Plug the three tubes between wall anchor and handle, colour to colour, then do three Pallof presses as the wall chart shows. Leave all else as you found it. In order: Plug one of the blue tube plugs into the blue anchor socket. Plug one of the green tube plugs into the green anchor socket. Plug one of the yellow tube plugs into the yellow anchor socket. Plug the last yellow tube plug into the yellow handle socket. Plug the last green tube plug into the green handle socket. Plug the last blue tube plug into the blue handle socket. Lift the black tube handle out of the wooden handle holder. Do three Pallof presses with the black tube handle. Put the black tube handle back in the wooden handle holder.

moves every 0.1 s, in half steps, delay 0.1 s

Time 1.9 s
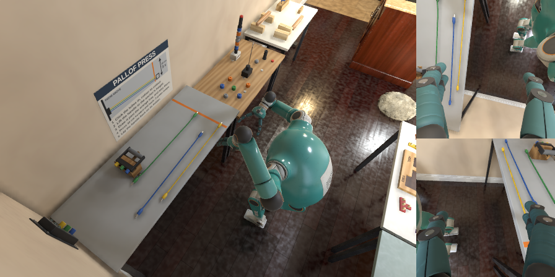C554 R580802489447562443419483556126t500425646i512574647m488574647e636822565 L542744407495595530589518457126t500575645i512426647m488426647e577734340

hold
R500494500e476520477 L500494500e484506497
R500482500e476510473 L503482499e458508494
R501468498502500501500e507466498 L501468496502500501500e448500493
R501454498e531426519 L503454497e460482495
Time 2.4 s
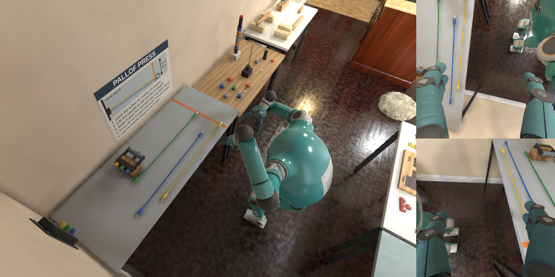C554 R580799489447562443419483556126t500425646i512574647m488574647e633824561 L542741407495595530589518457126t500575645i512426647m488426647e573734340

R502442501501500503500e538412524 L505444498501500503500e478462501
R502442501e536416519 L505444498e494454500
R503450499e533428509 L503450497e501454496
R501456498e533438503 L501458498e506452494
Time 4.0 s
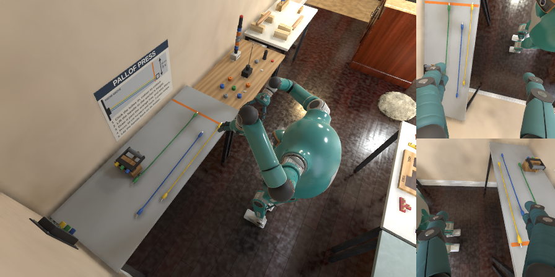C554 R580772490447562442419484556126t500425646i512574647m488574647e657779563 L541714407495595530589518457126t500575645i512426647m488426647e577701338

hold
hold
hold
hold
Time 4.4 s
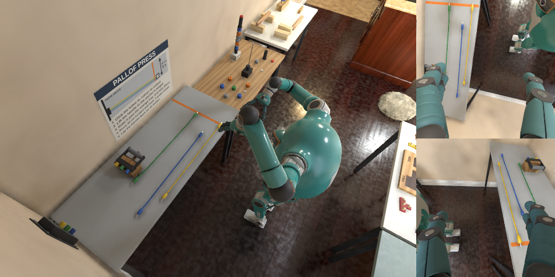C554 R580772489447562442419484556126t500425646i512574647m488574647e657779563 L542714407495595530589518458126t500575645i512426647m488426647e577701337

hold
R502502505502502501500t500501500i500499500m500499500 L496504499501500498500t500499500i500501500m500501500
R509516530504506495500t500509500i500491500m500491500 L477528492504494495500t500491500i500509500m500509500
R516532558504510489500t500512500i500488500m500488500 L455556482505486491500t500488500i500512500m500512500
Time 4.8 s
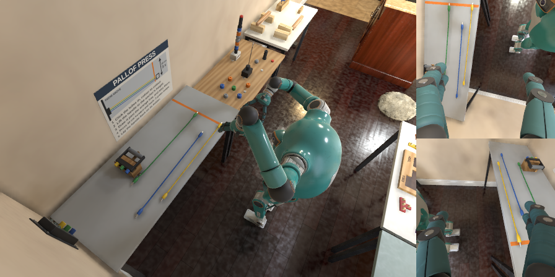C554 R581773491447563443420483557126t500426646i512573647m488573647e658779564 L541715407496595530589517458126t500574646i512427647m488427647e577702337

R519542574505512487500t500511500i500489500m500489500 L442576478506482489500t500489500i500511500m500511500
R522548584505514485500t500508499i500490499m500490499 L439584479506480487500t500492500i500511500m500511500
R523548586508516484500t500507500i500489500m500489500 L444590485506482487500t500493500i500511500m500511500
R523548586508516484500t500506500i500489500m500489500 L449594489506484489500t500494500i500511500m500511500
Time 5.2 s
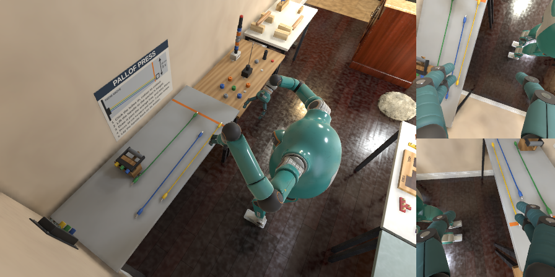C554 R585783508449570451424490564101t500440646i512558647m488558647e671779565 L529732403500594535595511471102t500561646i512442647m488442647e569714332

R523548586506516483500t500506500i500488500m500488500 L454598497506484489500t500494500i500511500m500511500
R523550588506516483500t500507500i500489500m500489500 L459602503506484487500t500494500i500511500m500511500
R523550588508514484500t500508500i500489500m500489500 L466602512506486487500t500493500i500511500m500511500
R521548586507514486500t500508500i500488500m500488500 L476604519504488489500t500492500i500511500m500511500
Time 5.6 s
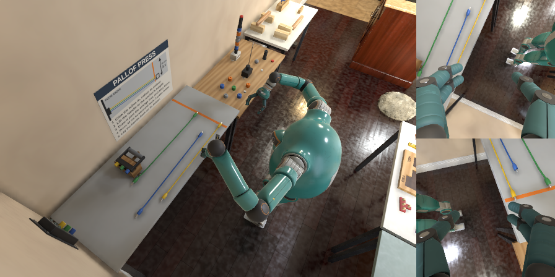C554 R590794527453579460431496572080t500447646i512544647m488544647e684777566 L519754402504592540599503483081t500553646i512455647m488455647e560732328

R521546579507514486500t500509500i500488500m500488500 L484602528504490489500t500491500i500512500m500512500
R520542572507514486500t500509500i500488500m500488500 L490602535506492489500t500491500i500512500m500512500
R515534560506512489500t500509500i500495500m500495500 L496598543506492489500t500491500i500505500m500505500
R512526546505508491500t500510500i500494500m500494500 L502596549506492489500t500491500i500505500m500505500
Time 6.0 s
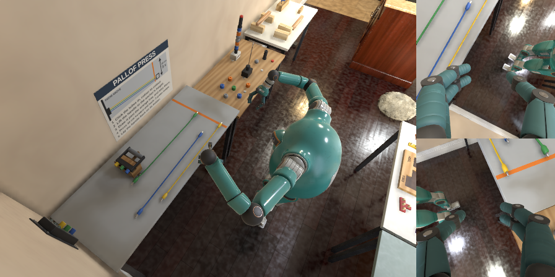C554 R594804544458585468438499579056t500458646i512531647m488531647e690775565 L516776409509590544599495490058t500543646i512468647m488468647e557743328

R506514525t500512500 L512592557508494490500t500489500
R501504509501502498500t500505500i500499500m500499500 L519588562508496490500t500497499i500504499m500504499
Rt500509498i500491498m500491498 L526580566507496492500t500486497i500513497m500513497
Rt500504500i500499500m500499500 L532574572509498492500t500497500i500501500m500501500
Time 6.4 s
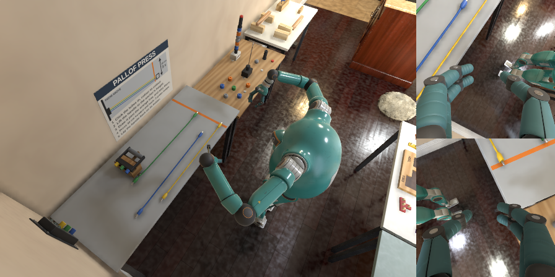C554 R596807549460587471441500581042t500468646i512528647m488528647e691775565 L519796421514586548599487494045t500534646i512472647m488472647e552756331

Rt500509498i500494499m500494499 L537566576511498493500t500487497i500508498m500508498
Rt500501501i500502501m500502501 L543560578511498493500t500501501i500494501m500494501
Ri500502500m500502500 L550552583511500493500
L554542584511500491500
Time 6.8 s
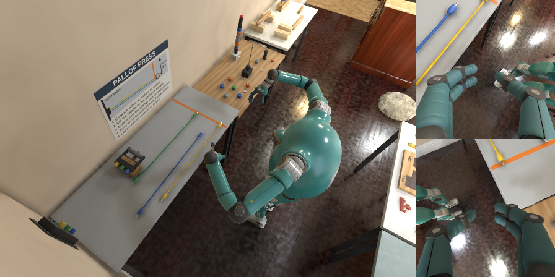C554 R596806548460587471441500581032t500474645i512524646m488524646e691775565 L527810438519582555598482494032t500525644i512476646m488476646e548770338

L557534585513500492500
L561528582513500494500
L566518584515500494500
L569508583515500494500
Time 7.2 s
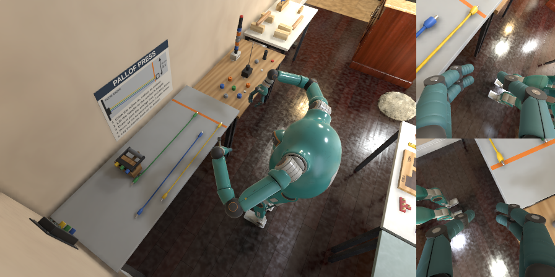C554 R596806548460587471441500581036t500473646i512526646m488526646e691775565 L540818457523575562597477492039t500529645i512472646m488472646e545783348

L571500582515500493500
L572494580517500493500
L573486576517500493500
L573478572517502493500
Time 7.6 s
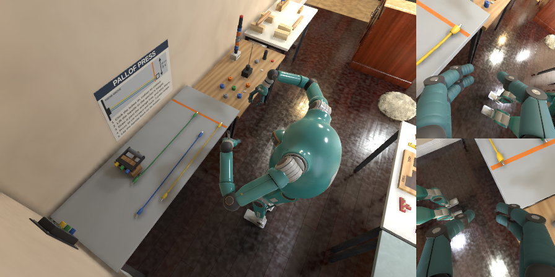C554 R596806548460587471441500581036t500473646i512526646m488526646e691775565 L556817475527566570596473488039t500529645i512472646m488472646e544793360

L570472566517502493500
L566472561517500493500
L555476550515500494500
L542480538510500495500
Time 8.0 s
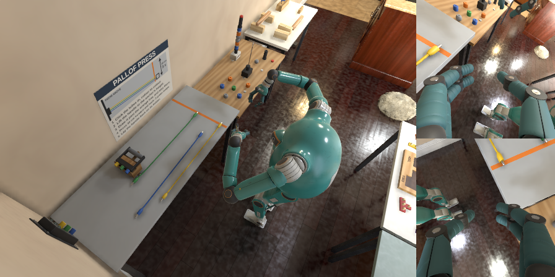C554 R596806548460587471441500581036t500473646i512526646m488526646e691775565 L571812489530555577594470484039t500529645i512472646m488472646e545801372

L523488520505500498500
hold
hold
hold
hold
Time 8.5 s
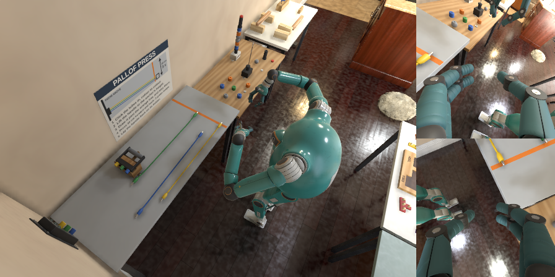C554 R596806548460587471441500581036t500473646i512526646m488526646e691775565 L575809493531552579594470483039t500529645i512472646m488472646e546804378

hold
Le521528507
Le543552515
Le554560523
Le555556525
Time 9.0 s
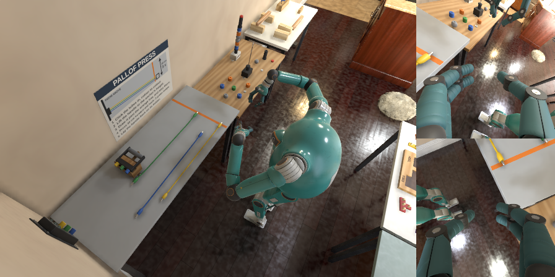C554 R596806548460587471441500581036t500473646i512526646m488526646e691775565 L575809493531552579594470483039t500529645i512472646m488472646e551810379

L498502499e557554530
Le560548533
Le562544536
L500500500e541528527
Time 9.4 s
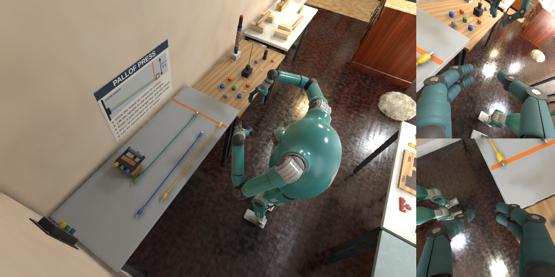C554 R596806548460587471441500581036t500473646i512526646m488526646e691775565 L574809493532552579594470483039t500529645i512472646m488472646e563821386

hold
hold
hold
hold
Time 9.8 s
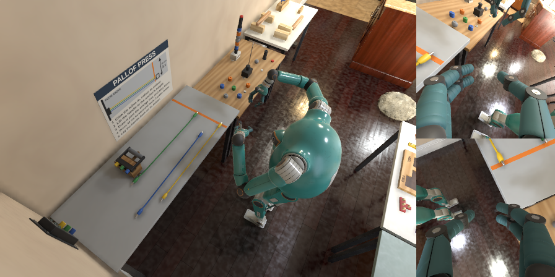C554 R596806548460587471441500581036t500473646i512526646m488526646e691775565 L574809493531552579594470483039t500529645i512472646m488472646e569825389

hold
B501501501
B502503503
B503506505
B504509507
B506511510
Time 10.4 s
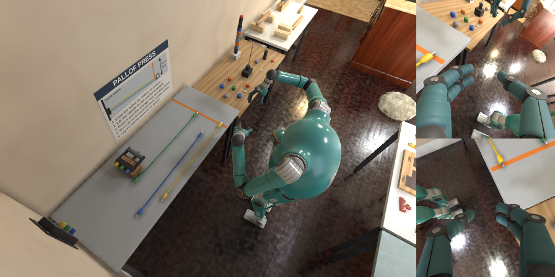C554 R594806548460587470440500580036t500473646i512526646m488526646e689775565 L573809492531552579594470483039t500529645i512472646m488472646e568825388

B508513513
B509516515
B510519516
B511521518
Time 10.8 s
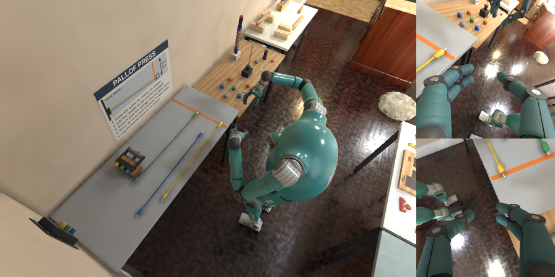C554 R584806542461587469437500578036t500473646i512526646m488526646e679775563 L565809486528552580595470487039t500529645i512472646m488472646e564825382

B513523521
B514525523
B515527525
B516529526
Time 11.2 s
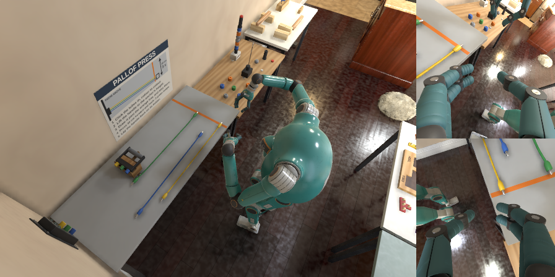C554 R567806533463587467432500574036t500473646i512526646m488526646e661775560 L552809476523552582595470493039t500529645i512472646m488472646e557825372

B516531528
B517533529
B518535531
B519536532
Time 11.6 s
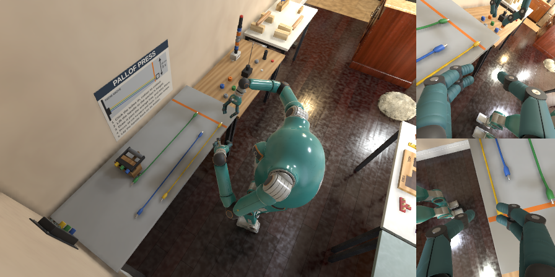C554 R546806518466587464427500568036t500473646i512526646m488526646e637775553 L536809460516552584595470501039t500529645i512472646m488472646e550825357

B520537533
B520538534
B520539535
B521539535
